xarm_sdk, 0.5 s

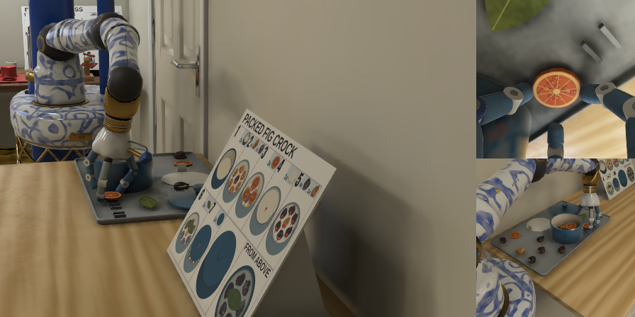R 643 52 828, -20 -17 -97, 22 -97 13, 50, tips 0 -34 147, 29 19 146, -26 15 145. Base. Camera 2337 -142 1341, -93 27 -25, 28 96 1
arm.set_servo_cartesian([642.6, 51.8, 828.1, 172.6, 13.1, 10.9])
arm.set_gripper_position(297)
arm.move_thumb(0.0, -34.0, 146.5)
arm.move_index(29.1, 18.9, 146.4)
arm.move_middle(-25.8, 15.0, 145.4)
base.move(0.0, 0.0, 0.0)

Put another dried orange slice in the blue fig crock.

arm.set_servo_cartesian([641.7, 52.2, 885.0, 172.6, 13.0, 10.2])
arm.set_gripper_position(302)
arm.move_thumb(0.0, -32.6, 146.0)
arm.move_index(29.6, 16.3, 146.6)
arm.move_middle(-29.1, 17.3, 146.1)
base.move(-0.1, -0.1, 0.0)
